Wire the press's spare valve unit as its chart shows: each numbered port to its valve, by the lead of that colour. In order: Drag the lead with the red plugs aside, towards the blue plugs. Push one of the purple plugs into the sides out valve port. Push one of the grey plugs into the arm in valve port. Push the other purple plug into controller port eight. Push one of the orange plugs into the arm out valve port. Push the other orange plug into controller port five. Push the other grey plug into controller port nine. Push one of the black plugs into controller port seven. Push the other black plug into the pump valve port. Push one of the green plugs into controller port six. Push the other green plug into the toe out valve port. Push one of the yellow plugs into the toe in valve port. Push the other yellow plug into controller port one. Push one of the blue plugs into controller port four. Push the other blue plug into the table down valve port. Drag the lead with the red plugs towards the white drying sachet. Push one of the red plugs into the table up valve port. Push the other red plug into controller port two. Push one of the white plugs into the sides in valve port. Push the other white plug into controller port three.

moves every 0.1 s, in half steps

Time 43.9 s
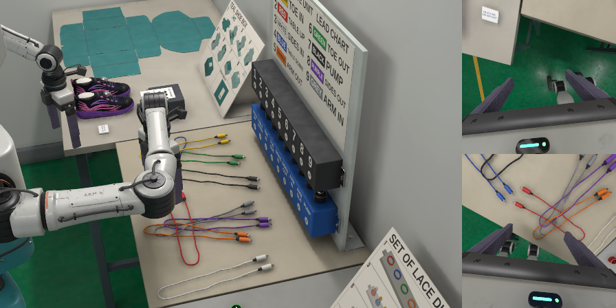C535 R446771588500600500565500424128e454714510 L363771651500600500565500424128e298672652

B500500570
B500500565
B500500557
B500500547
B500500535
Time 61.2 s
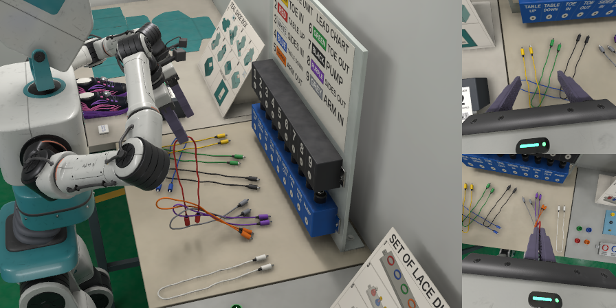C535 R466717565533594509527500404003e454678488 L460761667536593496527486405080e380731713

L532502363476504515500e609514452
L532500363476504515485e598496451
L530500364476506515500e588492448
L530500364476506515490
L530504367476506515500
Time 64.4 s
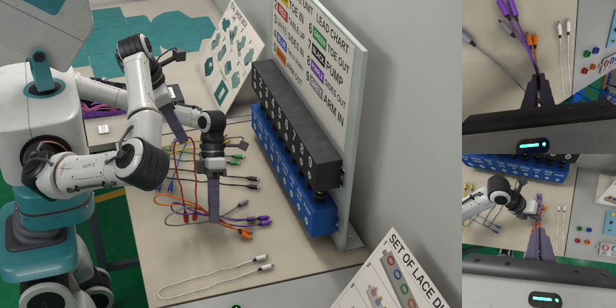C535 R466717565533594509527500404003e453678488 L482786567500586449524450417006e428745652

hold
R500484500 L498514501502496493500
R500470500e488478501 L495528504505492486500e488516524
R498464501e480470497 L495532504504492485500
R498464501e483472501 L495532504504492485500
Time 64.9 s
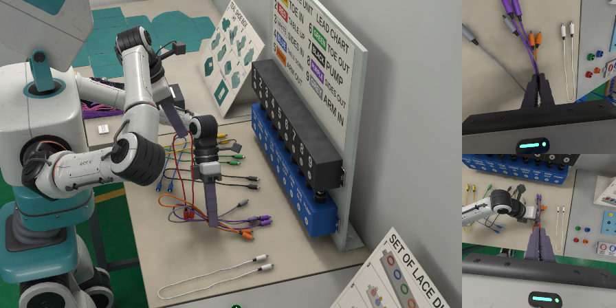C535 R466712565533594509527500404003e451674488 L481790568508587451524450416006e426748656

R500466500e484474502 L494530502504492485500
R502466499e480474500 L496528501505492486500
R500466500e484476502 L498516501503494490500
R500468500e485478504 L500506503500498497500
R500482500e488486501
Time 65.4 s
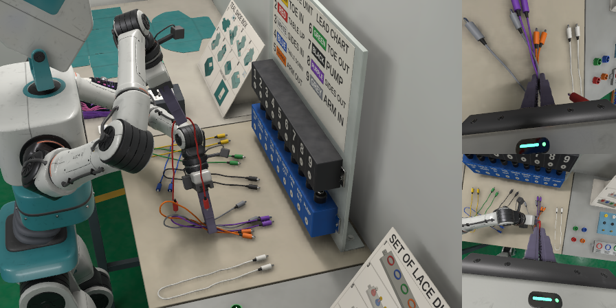C535 R466702565533594509527500404003e447667489 L480796568521586454523450417006e423752659

hold
hold
R500500500
hold
hold
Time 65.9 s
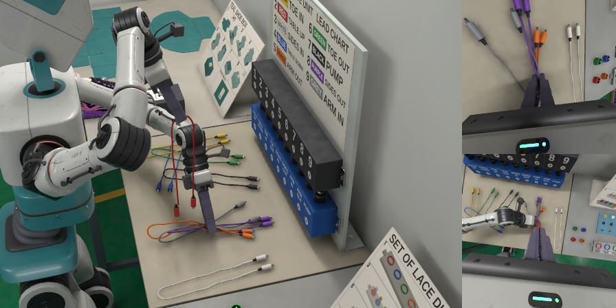C535 R466701565533594509527500404003e446667489 L480796568520586454523450417006e423752659

hold
hold
hold
hold
hold
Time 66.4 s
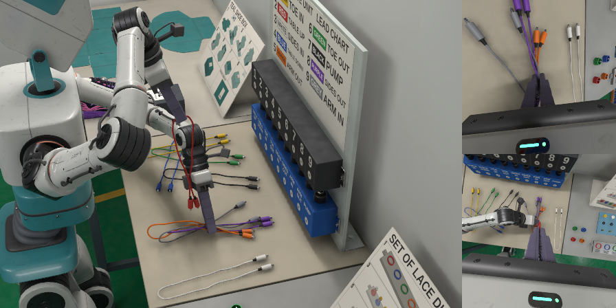C535 R466702565533594509527500404003e446667489 L480796568520586454523450417006e423752659

hold
hold
hold
hold
hold
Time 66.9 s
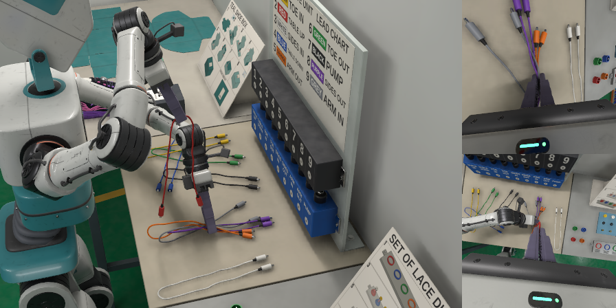C535 R466702564533594509527500404003e446667489 L480796568520586454523450417006e423752659

hold
hold
hold
hold
hold
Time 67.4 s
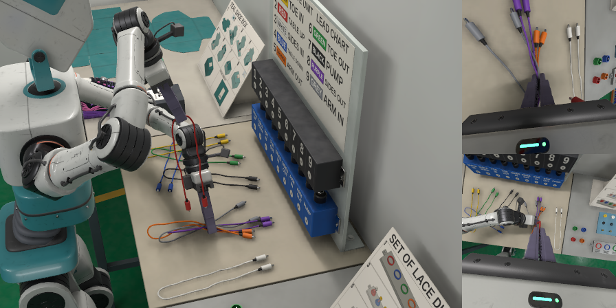C535 R466702564533594509527500404003e446667489 L480796568520586454523450417006e423752659

hold
hold
hold
hold
hold
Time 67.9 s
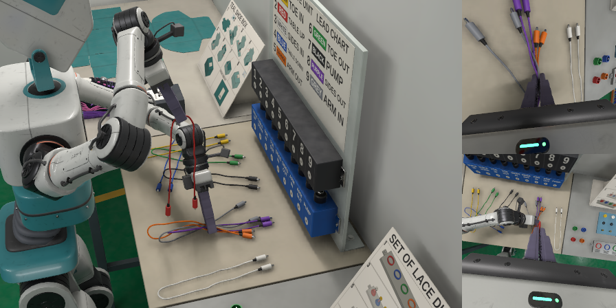C535 R466702564533594509527500404003e446667489 L480796568520586454523450417006e423752659

hold
hold
hold
hold
hold
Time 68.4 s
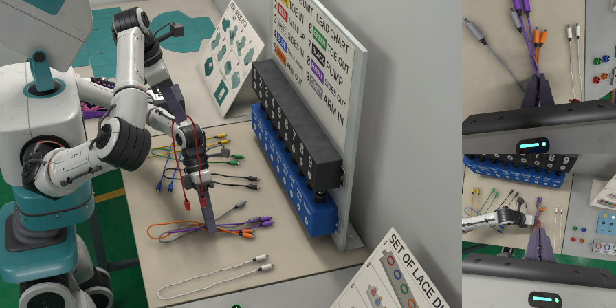C535 R466702565533594509527500404003e446667489 L480796568520586454523450417006e423752659

hold
hold
hold
hold
hold
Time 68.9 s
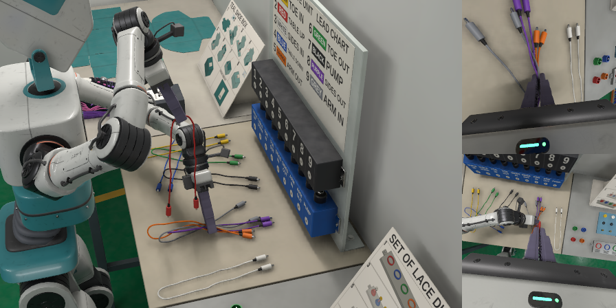C535 R466702564533594509527500404003e446667489 L480796568520586454523450417006e423752659

hold
hold
hold
hold
hold
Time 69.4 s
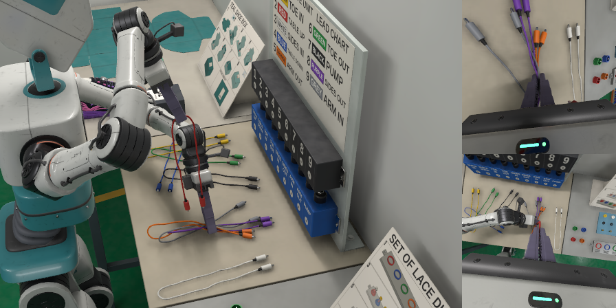C535 R466702565533594509527500404003e446667489 L480796568520586454523450417006e423752659

hold
hold
hold
L500500500500500500524
hold
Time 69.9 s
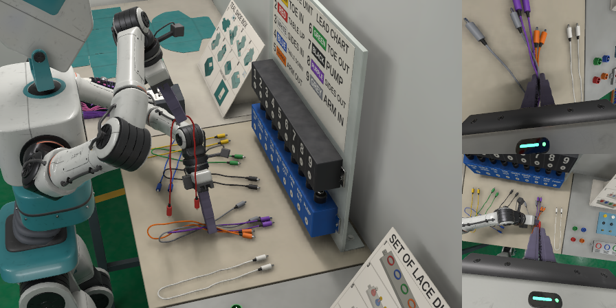C535 R466702564533594509527500404003e446667489 L480796568520586454523450417006e423752659

hold
hold
hold
hold
hold
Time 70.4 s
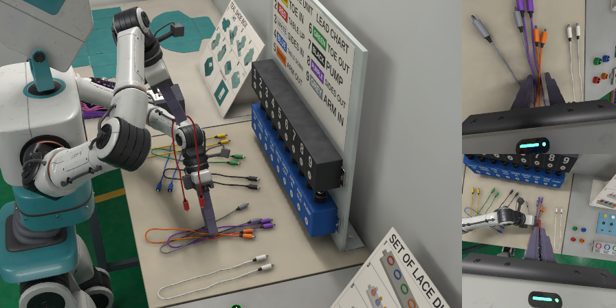C535 R466702565533594509527500404003e446667489 L480796568520586454523450417030e423752659

hold
L496488505
L490460520
L486436538
L480426553502500499500
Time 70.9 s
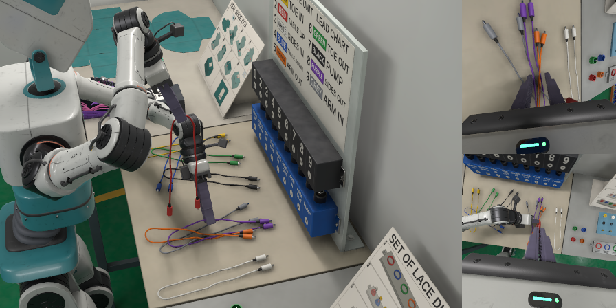C535 R466702564533594509527500404003e446667489 L478788573521586454523450417030e423750664

L477430575506498498500
L474446605512496496500
L474462631518494494500
L472474645521494494500e455468592
R508504511500510500500 L473480649522494493500e445466592
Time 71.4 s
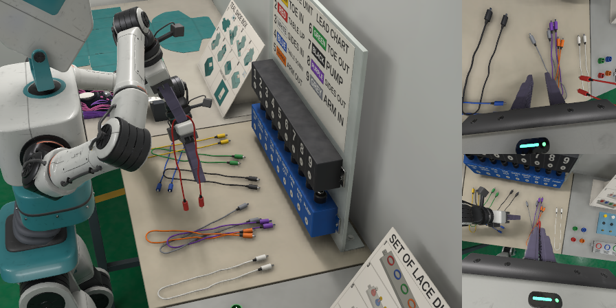C535 R466702565533594509527500404003e446667489 L471774603527590466525459412030e415742685

R525512536498530501500 L473480649522494493500e435466590
R540520560498550504500 L472482652522494493497
R550528575501564504500 L473480653524496492500
R555530582502570503500 L472480652524496492500
R556530583502570503500 L471480650523496490500
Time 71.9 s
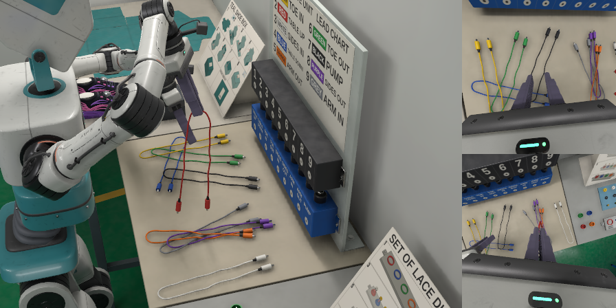C535 R475707579530595495485499401003e451661513 L464769640536592484526474407029e393733707

R555532586502570503500e510498628 L471480650523496490500
R555532586504572502500 L471478650523496490500
R551534580506570501500 L471476647523498490500
R539542568506564501500 L473478643523498490500
R526550551507554502500 L477480625520498493500
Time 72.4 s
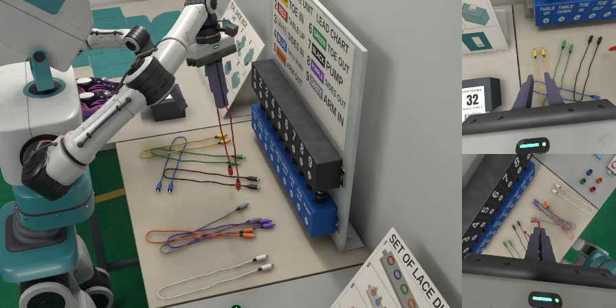C535 R489716601517597480427499432003e453666548 L455763681545589505527492404027e361721717

R510558530510544503500 L482486592514500495500
R494562512512536503500 L490490556509500496500
R473566501511530504500 L495494524
R448564494510524503500 L499498506
R424558490508516504500e510492444
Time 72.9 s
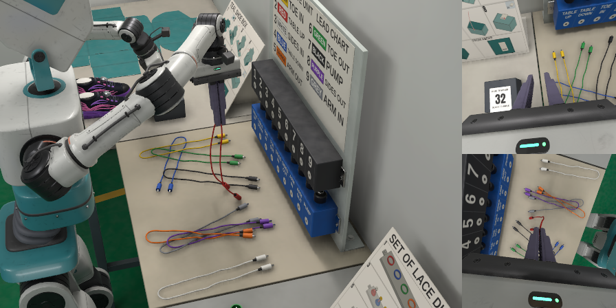C535 R487733607507598484407500464003e458672545 L451760699549586513527499404027e350716717

R411552485508510504500
R408552485508508504500
R408554485506508505500
R411556485506508505500
R415558487507508502500
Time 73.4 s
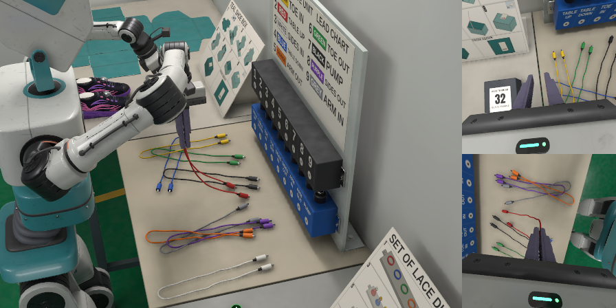C535 R460750602503600491404501474003e459671534 L452760699548586513527499404027e350716717

R420562488507506502500e503502490
R426568488505506504500e503504500
R432572489505506504500
R437574490507504502500
R440576490507504502500
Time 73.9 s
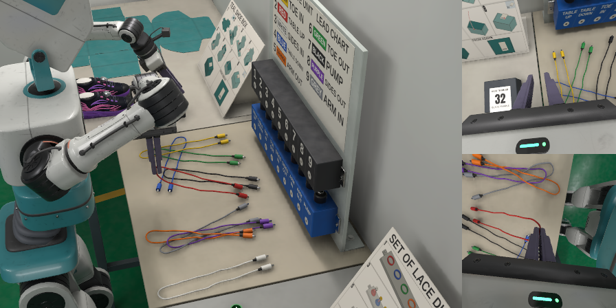C535 R442767599502600496402501479003e460673535 L451760699548586513527500404027e350716717

R448574492507504502500
R459572496
R471570495
R480566497501502502500e504524535
R486560498
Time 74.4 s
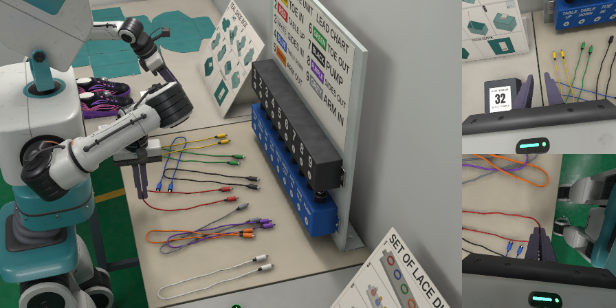C535 R429789597500600500402500482003e462679544 L451760699548586513527500404027e350716717

R492554499
R494542499
R497520500
hold
hold
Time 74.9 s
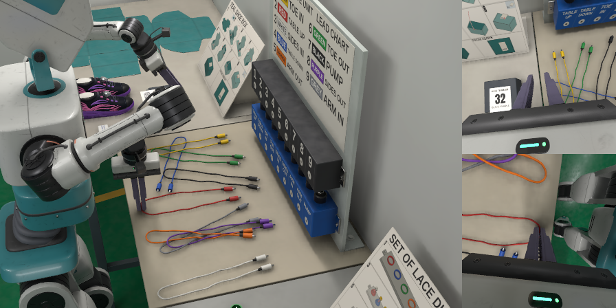C535 R428798597500600500402500482003e462684549 L451760699548586513527500404027e350716717

R500498500500498500519
hold
hold
hold
hold
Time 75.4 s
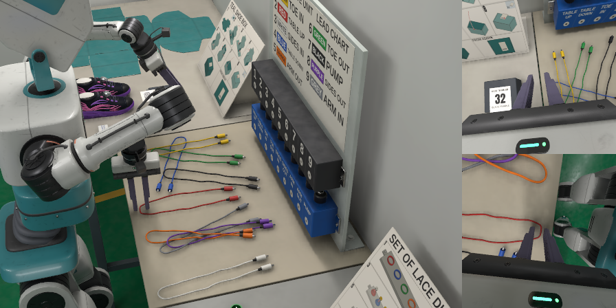C535 R428798597500600500402500481022e462684549 L451760699548586513527500404027e350716717

hold
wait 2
R500488500
R500460500
R506434495499496498500
R519420488496488498500
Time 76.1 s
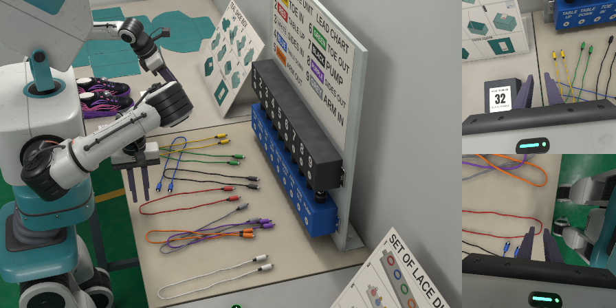C535 R429789596500600500402500480022e462679544 L452760699549586513527500404027e350716717

R541426471490470497500
R572446450484444495500
R599462435480426490503
R610470429479418486500e499490433
R612472430479416483500e492486430
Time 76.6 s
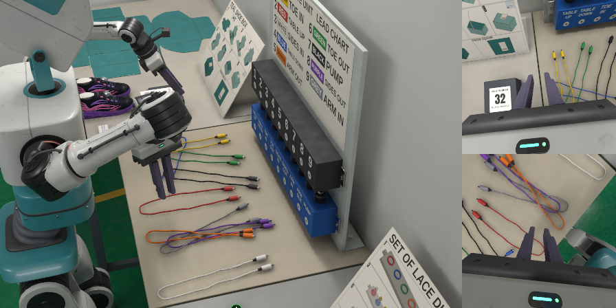C535 R453774581514598489433501426022e462674526 L452760699548586513527500404027e350716717

R615472430483416481500e488488421
R616472434487418477500
R613472437491420474500
R599476445493428478500
R575482460497444482500
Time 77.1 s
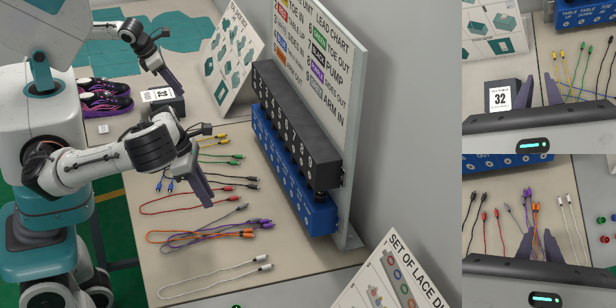C535 R482767565538592500499501400025e457675498 L451760699549586513527499404027e350716717

R547488476498466487500
R520494490500486493500
hold
hold
R525518516499496498500e513500523
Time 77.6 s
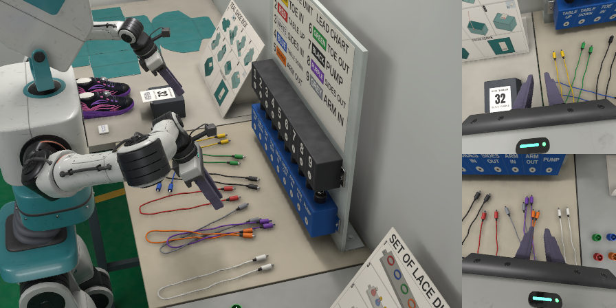C535 R486766563542590505510500401025e454677490 L451760699549586513527500404027e350716717

R551536534499494496500e529514538
R571550547500492493500e543544540
R584556554503488490500
R583564553503488490500
R572564548501490492500
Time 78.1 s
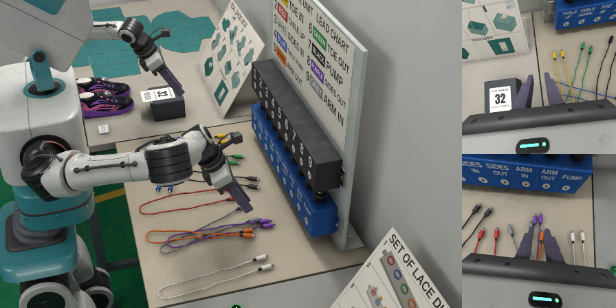C535 R507781577547588509519499402025e464687503 L452760699548586513527500404027e350716717

R546562531
R520554513503496498500
R505532504503498498500
hold
hold
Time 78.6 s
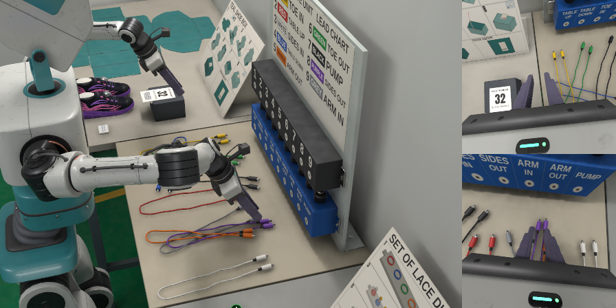C535 R511790580549587511522500402025e468695508 L452760699548586513527500404027e350716717

R528504507500502503497
R556510510500504503495
R567518512500506503500
R564522512500506503500
R538532507
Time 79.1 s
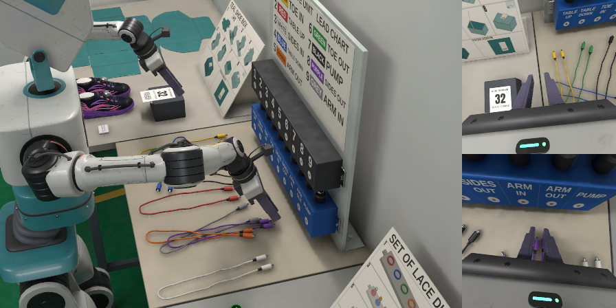C535 R525795582546588508517500401020e470699515 L451760699548586513527500404027e350716717

R507538502
R486526498
R475510497e499516483
R469504496
R468504494
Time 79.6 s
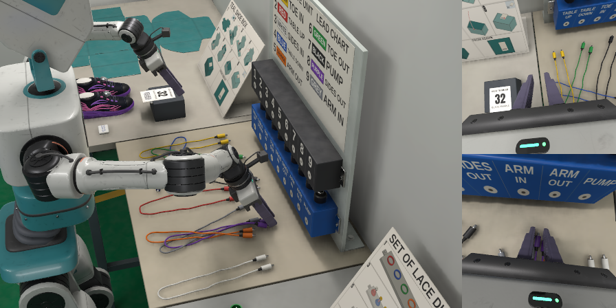C535 R522799582548588508517500402020e470703514 L451760699548586513527500404027e350716717

R467504493
R470504493
R480504497
hold
hold
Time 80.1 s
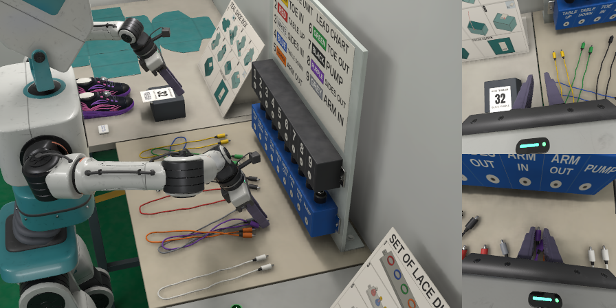C535 R516799581547588508517500402020e470703512 L451760699549586513527500404027e350716717

R492504499502494499500
R486504498500490497500
R486504498500492497500
R492506499500496500480
hold
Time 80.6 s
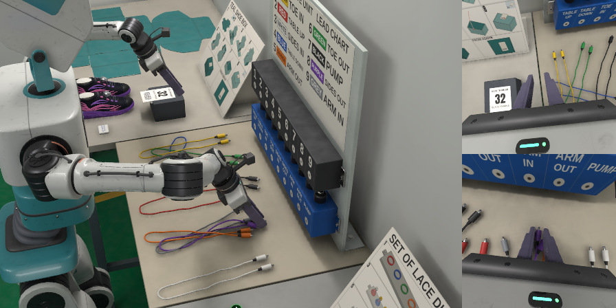C535 R514799581549586512523500403020e470703509 L451760699549586513527500404027e350716717

hold
hold
hold
hold
R493478498
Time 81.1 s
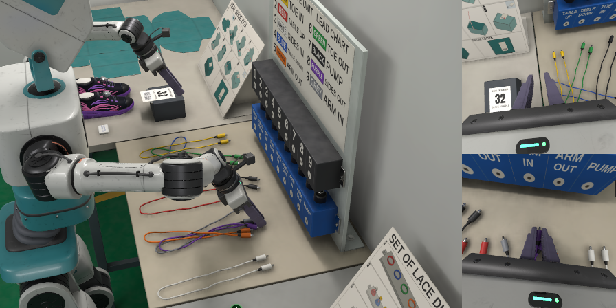C535 R514799581548587511523500403013e470703509 L451760699548586513527500404027e350716717

R487450502
R489432528500498500500
R490436556
R497454582499498498500
R505472596500496500500
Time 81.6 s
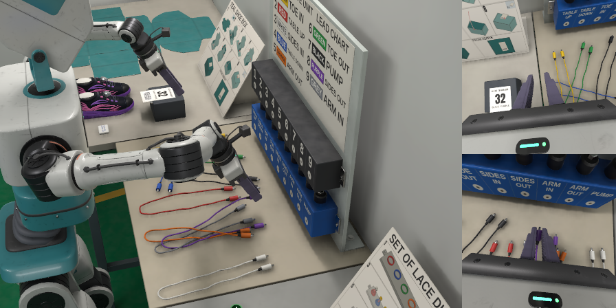C535 R512784595548587512525500403013e469695516 L451760699548586513527500404027e350716717

R523490583500496500500
R540502560
R547510535502498499500
R543512517
R528508507
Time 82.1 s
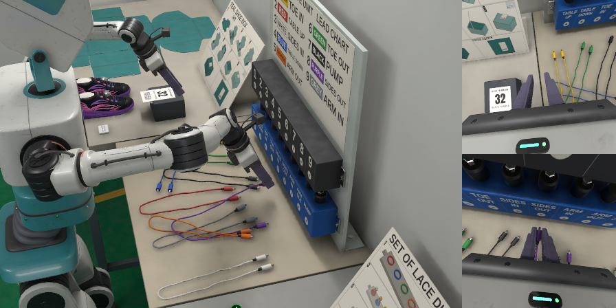C535 R522785607548587513526500403013e470700530 L452760699548586513527500404027e350716717

hold
hold
hold
R518498504
R534496509
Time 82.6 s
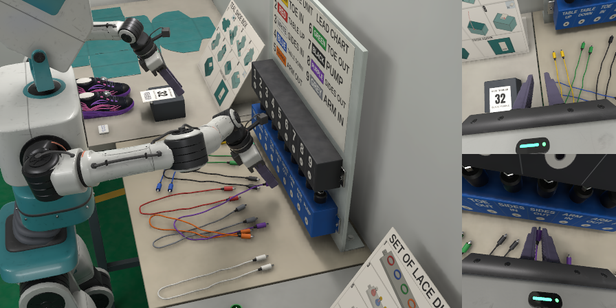C535 R525785607548587513526500404013e470701531 L451760699549586513527500404027e350716717

R532498509
R522500506502500499500
R521500504502500496500
R521500504501500494500
R524496505
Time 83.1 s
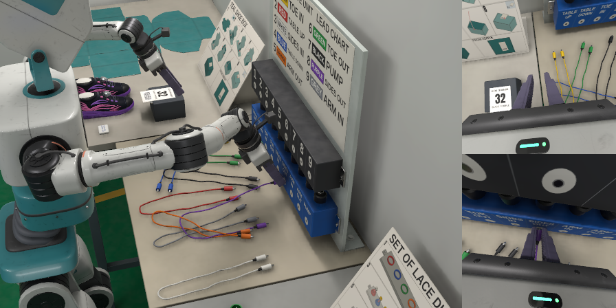C535 R529785609549586513526500404013e470703534 L451760699549586513527500404027e350716717

R526496505501500494500
R529496505502500493500
R532496506
hold
hold
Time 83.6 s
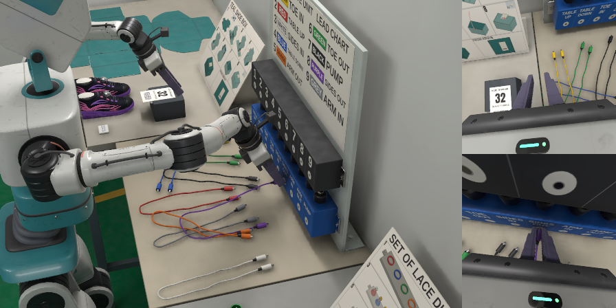C535 R529785609548587513526500404013e470703535 L451760698549586513527500404027e350716717

R532496506503500490500
R533496507504500489500
hold
hold
hold
R520496503502500493500e499490498
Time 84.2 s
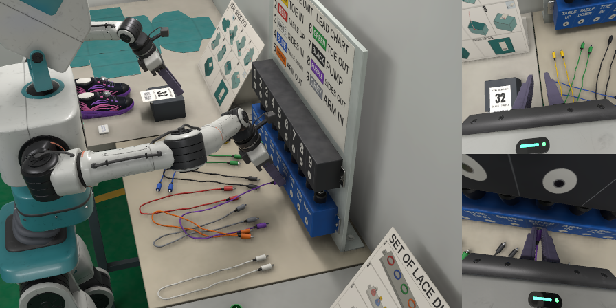C535 R529785609549586513526500403013e470703535 L451760698549586513527500404027e350716717

R504496499502500496500
R489496496502500499500
R477496493500500503500
R481496495
hold
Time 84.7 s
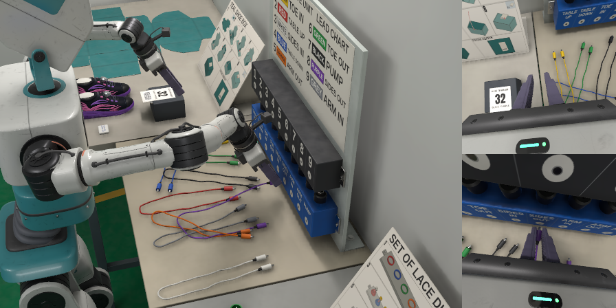C535 R526784608548587513526500403013e471700532 L451760699549586513527500404027e350716717

hold
hold
hold
R501498502
R510498503
R515498504
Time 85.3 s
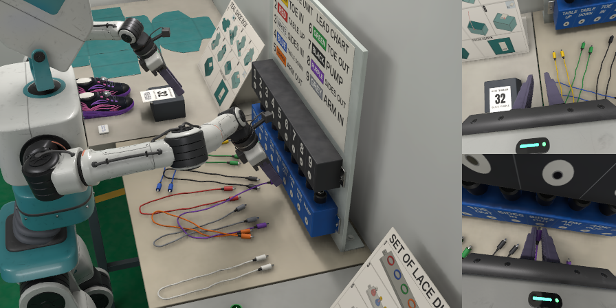C535 R527784608548587513526500403013e470700533 L451760699548586513527500404027e350716717

R519500505500500497500
R522500506502500496500
R524500505502500496500
R528492507502500493500
R526494505
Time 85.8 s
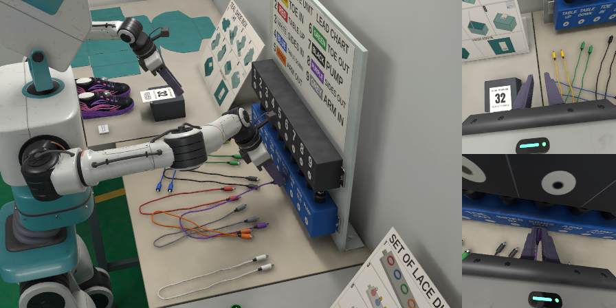C535 R529785609548587513526500403013e470702535 L451760699549586513527500404027e350716717

hold
hold
R530492507503500490500
R533492507
R535492506504500489500
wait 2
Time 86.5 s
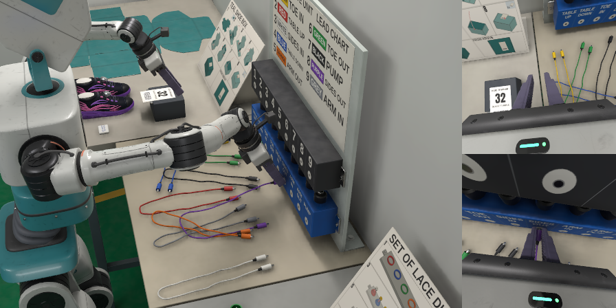C535 R529785609549586513526500403013e470702535 L451760699549586513527500404027e350716717

R518492504502500493500
R502492499502500496500
R486492495502500499500
R474492492500500500500
R478496494498500501500
